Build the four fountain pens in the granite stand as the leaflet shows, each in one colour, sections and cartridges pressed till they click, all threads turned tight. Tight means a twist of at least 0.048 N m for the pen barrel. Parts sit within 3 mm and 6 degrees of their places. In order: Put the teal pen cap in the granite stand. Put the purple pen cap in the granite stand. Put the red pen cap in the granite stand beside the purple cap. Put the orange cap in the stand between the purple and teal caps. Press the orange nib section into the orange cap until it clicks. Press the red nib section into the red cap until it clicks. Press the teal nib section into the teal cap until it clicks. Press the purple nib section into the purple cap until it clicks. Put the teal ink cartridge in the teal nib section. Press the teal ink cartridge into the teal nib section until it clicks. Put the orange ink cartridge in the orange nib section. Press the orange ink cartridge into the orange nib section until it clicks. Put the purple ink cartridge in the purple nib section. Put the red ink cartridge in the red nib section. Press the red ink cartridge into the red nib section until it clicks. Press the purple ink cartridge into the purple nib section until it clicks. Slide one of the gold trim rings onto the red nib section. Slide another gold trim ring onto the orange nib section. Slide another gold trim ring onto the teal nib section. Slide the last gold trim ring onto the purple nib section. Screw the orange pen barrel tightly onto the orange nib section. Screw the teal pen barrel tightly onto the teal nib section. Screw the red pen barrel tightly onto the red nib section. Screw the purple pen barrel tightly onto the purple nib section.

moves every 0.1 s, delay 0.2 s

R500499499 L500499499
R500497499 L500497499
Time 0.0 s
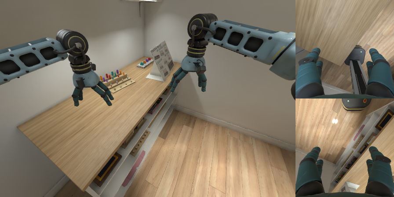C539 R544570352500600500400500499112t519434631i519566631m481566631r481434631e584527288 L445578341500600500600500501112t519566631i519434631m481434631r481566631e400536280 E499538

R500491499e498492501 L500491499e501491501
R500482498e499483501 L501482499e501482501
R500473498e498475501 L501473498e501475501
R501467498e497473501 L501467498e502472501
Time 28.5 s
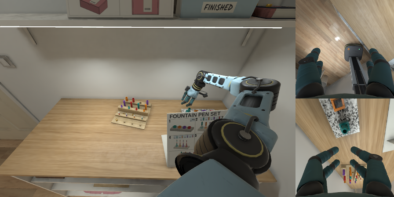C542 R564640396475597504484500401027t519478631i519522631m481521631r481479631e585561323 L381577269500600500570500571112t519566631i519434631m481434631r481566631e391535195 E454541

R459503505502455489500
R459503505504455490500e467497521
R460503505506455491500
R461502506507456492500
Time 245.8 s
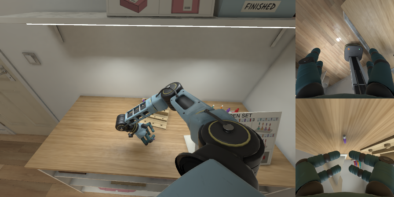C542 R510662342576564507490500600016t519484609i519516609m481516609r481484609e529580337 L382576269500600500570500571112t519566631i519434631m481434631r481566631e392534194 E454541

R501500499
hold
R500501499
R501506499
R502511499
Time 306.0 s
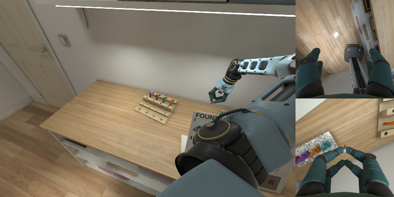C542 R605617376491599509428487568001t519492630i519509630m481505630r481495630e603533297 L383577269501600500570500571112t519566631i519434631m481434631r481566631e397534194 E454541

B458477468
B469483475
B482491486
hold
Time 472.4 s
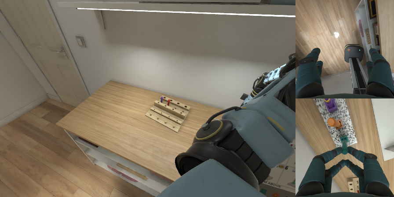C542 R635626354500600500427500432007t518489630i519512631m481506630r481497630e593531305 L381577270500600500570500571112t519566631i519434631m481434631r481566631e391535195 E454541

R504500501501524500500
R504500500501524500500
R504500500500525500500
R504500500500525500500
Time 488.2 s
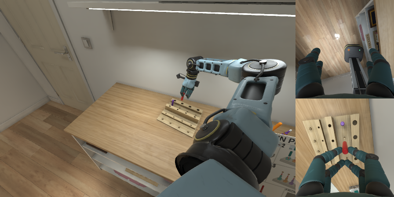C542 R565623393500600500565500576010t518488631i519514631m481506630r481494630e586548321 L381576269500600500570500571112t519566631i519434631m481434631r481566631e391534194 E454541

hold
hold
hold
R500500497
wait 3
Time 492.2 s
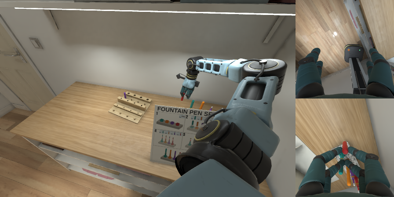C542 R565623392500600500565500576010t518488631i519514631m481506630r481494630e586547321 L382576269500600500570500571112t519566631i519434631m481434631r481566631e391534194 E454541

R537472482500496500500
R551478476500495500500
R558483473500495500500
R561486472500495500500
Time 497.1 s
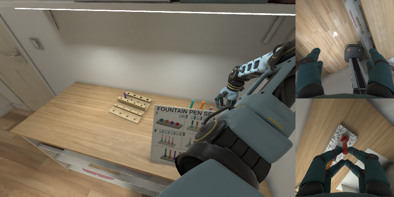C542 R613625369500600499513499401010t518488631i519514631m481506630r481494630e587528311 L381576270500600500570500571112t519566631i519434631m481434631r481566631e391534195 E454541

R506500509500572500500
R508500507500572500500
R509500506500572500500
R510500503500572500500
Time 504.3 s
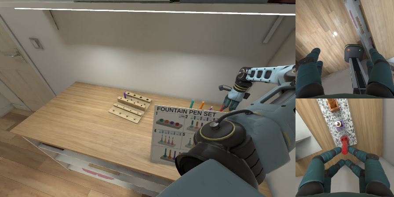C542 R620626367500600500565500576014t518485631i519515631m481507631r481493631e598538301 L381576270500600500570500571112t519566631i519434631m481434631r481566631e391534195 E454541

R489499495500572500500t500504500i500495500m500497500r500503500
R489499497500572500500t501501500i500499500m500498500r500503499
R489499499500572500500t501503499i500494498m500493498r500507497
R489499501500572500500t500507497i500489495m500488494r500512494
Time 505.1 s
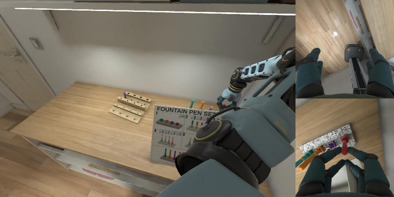C542 R614626367500600499566499425009t518487630i519513630m481506631r481495631e591529307 L381576270500600500570500571112t519566631i519434631m481434631r481566631e391534195 E454541

R498499510501572500500r500512494
R500499510500572500500
R503499510500572500500
R505499509500572500500
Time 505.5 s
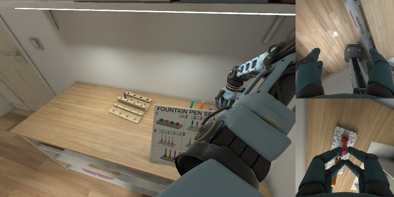C542 R613626371500600500474500403009t519488630i519513631m481506631r481495631e586528312 L381576269500600500570500571112t519566631i519434631m481434631r481566631e391534195 E454541

R507499508500572500500
R509499506500572500500
R510499503500572500500
R511499501500572500500
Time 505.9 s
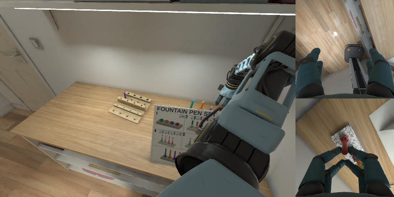C542 R615626374500600499415499448009t519488630i519513631m481506631r481495631e582530318 L381576269500600500570500571112t519566631i519434631m481434631r481566631e391534194 E454541

R511499499500572500500
R511499497500572499500
R511499494500572499500
R510499492500572500500
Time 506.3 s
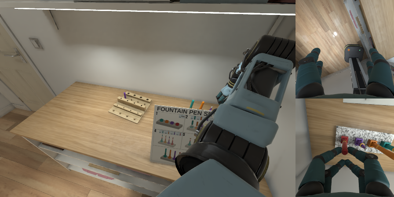C542 R618626374499600500405500531009t519487630i519513631m481506631r481495631e579532321 L381576269500600500570500571112t519566631i519434631m481434631r481566631e391534194 E454541

R508499490500572500500
R506499489500572500500
R503499488500572500500
R501499487500572500500t500505499i501492497m500491496r500509496
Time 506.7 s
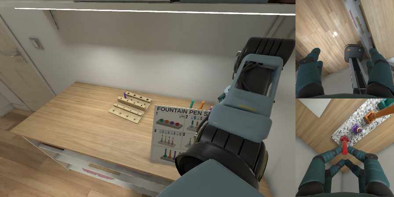C542 R621626372500600500462500593009t519487630i519513631m481506631r481495631e576532324 L381576269500600500570500571112t519566631i519434631m481434631r481566631e391534194 E454541

R498499487500572500500t500502500i500497499m500497499r500503499
R496499488500568500500t500499500i500501500m500501500r500499500
R497499491500548500500t500497500i500503500m500503500r500497500
R499499495500525500500t500495500i500505500m500505500r500495500
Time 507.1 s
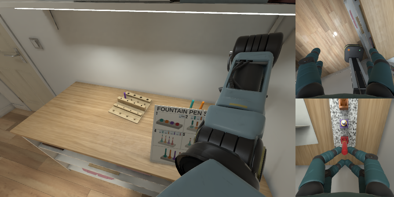C542 R621626368500600500545500589011t519487631i519514631m481507631r481494631e571530326 L381576269500600500570500571112t519566631i519434631m481434631r481566631e391534195 E454541

Rt500493500i500507500m500510500r500489500
Rt500496500i500504500
Rt500499500i500501500m500507500
R500499499500496500500
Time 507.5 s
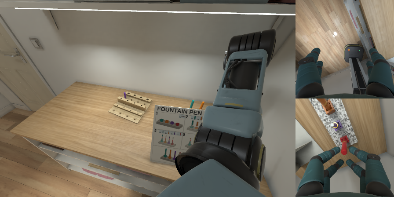C542 R621626367500600500564500577023t519480631i519520631m481515631r481486632e570530327 L381576269500600500570500571112t519566631i519434631m481434631r481566631e391534194 E454541

R501496502500475500500
R503494506500452500500
R503492508500435500500
R502492510500429500500
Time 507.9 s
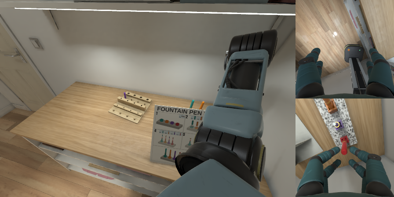C542 R621625368500600500543500590022t519481631i519519631m481518631r481482632e572530326 L381576269500600500570500571112t519566631i519434631m481434631r481566631e391534194 E454541

R499493510501427500500
R497494510501427500500
R494495509501427500500
R492497507500427500500
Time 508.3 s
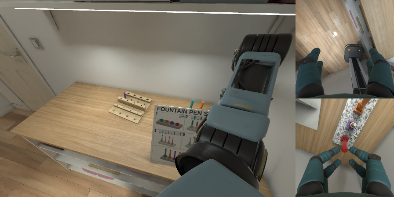C542 R621623372500600500459500591021t519481631i519519631m481518631r481482632e576530323 L381576269500600500570500571112t519566631i519434631m481434631r481566631e391534194 E454541

R490498505500427500500
R489499503500427500500
R489499500500427500500
R489499498500427500500
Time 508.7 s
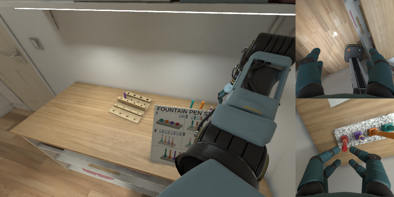C542 R618622374500600500404500527021t519481631i519519631m481518631r481482632e579530320 L381576269500600500570500571112t519566631i519434631m481434631r481566631e391534194 E454541

R489499495500427500500
R489499493501427500500
R491499491501427500500
R493499490500426500500
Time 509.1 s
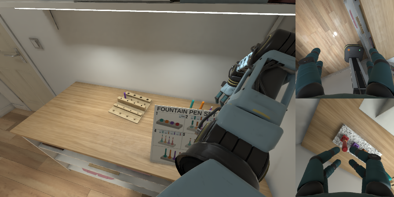C542 R614622373500600499418500443021t519481631i519519631m481518631r481482632e582528316 L381576269500600500570500571112t519566631i519434631m481434631r481566631e391534194 E454541

R495499488500426500500
R498499487500427500500
R501499487500427500500
R503499487500427500500
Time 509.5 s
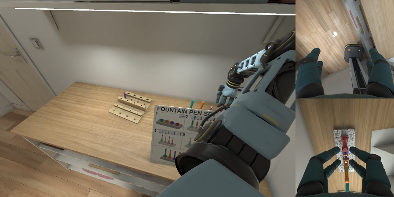C542 R612622370500600500492500400021t519481631i519519631m481518631r481482632e587527310 L381576269500600500570500571112t519566631i519434631m481434631r481566631e391534195 E454541

R505500488500427500500
R507501489500427500500
R509502492500427500500
R510504494500427500500
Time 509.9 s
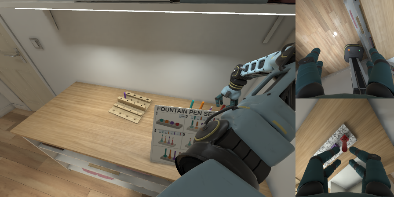C542 R614623366500600500579500439021t519481631i519519631m481518631r481482632e591528304 L381576270500600500570500571112t519566631i519434631m481434631r481566631e391534195 E454541

R511505496500427500500
R511505498500431500500
R508504499500451500500
R504502499500474500500
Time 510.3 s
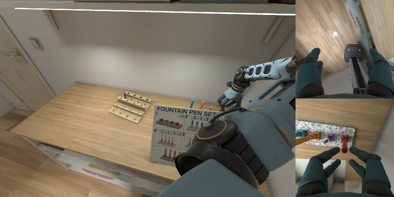C542 R617624365500600500600500510021t519481631i519519631m481518631r481482632e596533301 L381576270500600500570500571112t519566631i519434631m481434631r481566631e391534195 E454541

R501500499
hold
hold
Rt500505500i500495500m500494500r500506500
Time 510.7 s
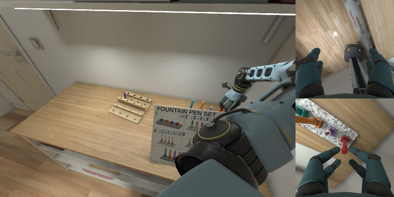C542 R619625365500600500595500532021t519481631i519519631m481518631r481482632e597535301 L381576270500600500570500571112t519566631i519434631m481434631r481566631e391534195 E454541

R500500498
Rr500506500
Rt500505500i500495500m500494499r500506499
R500500499t500505500i500495500m500494500r500506500
Rt500499500i500501500r500506500
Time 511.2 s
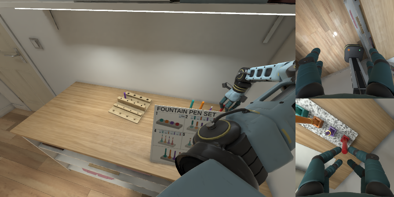C542 R618625365500600500595500532013t519486631i519515631m481513631r481488632e596535301 L381576270500600500570500571112t519566631i519434631m481434631r481566631e391534195 E454541

Rt500499500m500495500r500505500
Rt500502499i500497499m500499499r500501499
Rt500507498i500491497m500495497r500505497
R500499498500504500500t500510497i500486495m500491495r500510495
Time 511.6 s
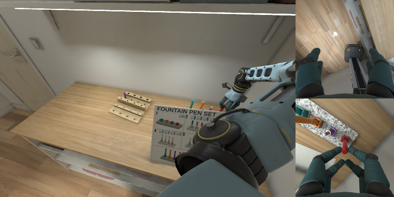C542 R618625365500600500595500532013t519486631i519515631m481508631r481493632e597535301 L381576270500600500570500571112t519566631i519434631m481434631r481566631e391534195 E454541

R496499498500524500500i500486495m500490495r500511495
R492499498500548500500
R489499499500565500500t500507498i500489496m500492497r500508497
R489499501500571500500t500508497i500488495m500491496r500509496e491490508
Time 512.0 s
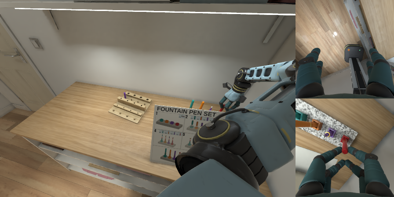C542 R617625365500600500600500508009t518488631i519513631m481506630r481495630e596533302 L381576270500600500570500571112t519566631i519434631m481434631r481566631e391534195 E454541

R490500504500573500500i500487495
R491500506500574500500r500509495
R493500508500574500500
R495499509500574500500
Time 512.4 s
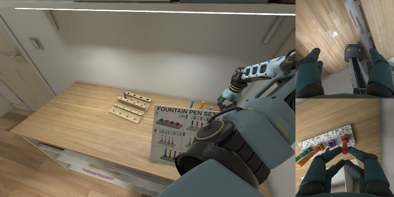C542 R614626367500600500571500430009t518488631i519513631m481507630r481495630e592530305 L381576270500600500570500571112t519566631i519434631m481434631r481566631e391534195 E454541

R497499510500573500500
R500499510500573500500
R502500510500573500500
R505499509500573500500
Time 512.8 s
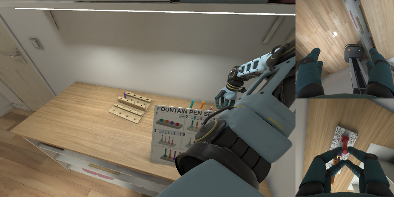C542 R613626370500600500491500400009t518488631i519513631m481507630r481495630e587529311 L381576270500600500570500571112t519566631i519434631m481434631r481566631e391534195 E454541

R507499508500574500500
R508500506500574500500
R510500504500573500500
R511499502500573500500
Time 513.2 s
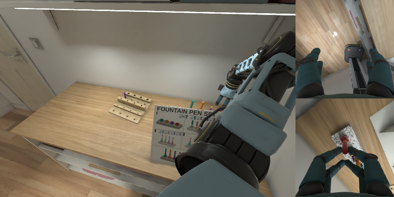C542 R615626374500600499417499444009t518488631i519513631m481507630r481495630e584530316 L381576269500600500570500571112t519566631i519434631m481434631r481566631e391534194 E454541

R512499499500573500500
R512499497500573499500
R511499494500573499500
R509499493500573500500
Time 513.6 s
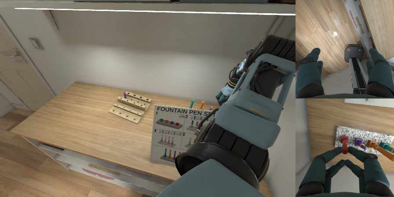C542 R618626374500600499404500528009t518488631i519513631m481507630r481495630e580532320 L381576269500600500570500571112t519566631i519434631m481434631r481566631e391534194 E454541

R507499491500573500500
R506500489500573500500
R504500487500574500500
R501499487500574500500t500506498i500490497m500493497r500507497
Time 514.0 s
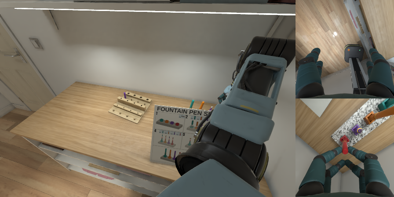C542 R621626372500600500460500592009t518488631i519513631m481507630r481495630e577532323 L381576269500600500570500571112t519566631i519434631m481434631r481566631e391534194 E454541

R498499487500573500500t500502499i500497499m500498499r500502499
R497500488500569500500t500499500i500501500m500501500r500499500
R498499491500549500500t500496500i500503500m500503500r500497500
R499500495t500495500i500505500m500505500r500495500
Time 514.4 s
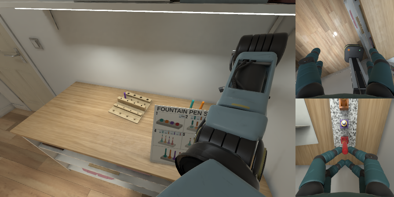C542 R621626367500600500553500585012t518487631i519515632m481508630r481493630e573530325 L381576269500600500570500571112t519566631i519434631m481434631r481566631e391534195 E454541

R500499498500508500500t500493499i500507499m500509500r500490500
R500499499t500496500i500503500m500509501r500490501
hold
R500498499500496500500i500499500
